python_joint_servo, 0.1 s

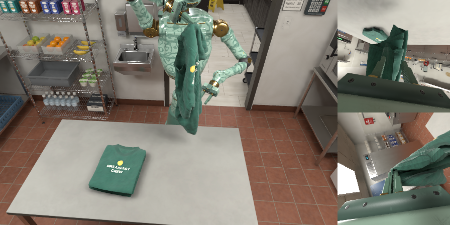R joints 156 22 -130 88 -30 27 73, 505 0 867, 62 70 -36, -24 -27 -93, 2. L joints 8 45 -43 122 28 -39 31, 408 112 308, 67 -57 -48, 65 76 0, 43. Torso joints 604. Base. Camera 1648 -96 1297, -75 -1 -66, -1 100 0
right.servo_j([2.728, 0.378, -2.263, 1.537, -0.517, 0.469, 1.282])
right.gripper.move(0.002)
left.servo_j([0.146, 0.780, -0.755, 2.130, 0.493, -0.678, 0.546])
left.gripper.move(0.043)
torso.move(0.604)
base.move(0.000, 0.000, 0.000)

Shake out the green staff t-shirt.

right.servo_j([2.729, 0.378, -2.263, 1.539, -0.516, 0.468, 1.283])
right.gripper.move(0.000)
left.servo_j([0.188, 0.723, -0.780, 2.078, 0.497, -0.694, 0.532])
